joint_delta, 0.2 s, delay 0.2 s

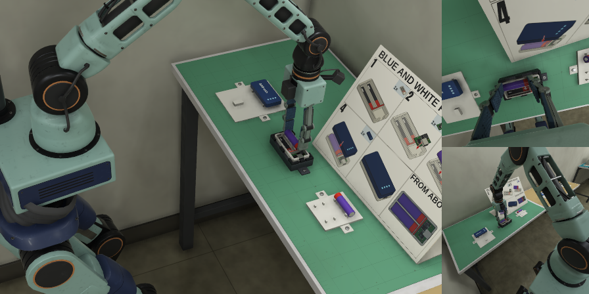R joints 12 45 2 89 -3 46 -4, 573 -104 53, 0 0 -100, -9 -100 0, 62. Torso joints 349. Base. Camera -287 -1130 1204, 39 62 -68, 87 -49 5

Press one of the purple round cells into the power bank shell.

R502496501501501503498487
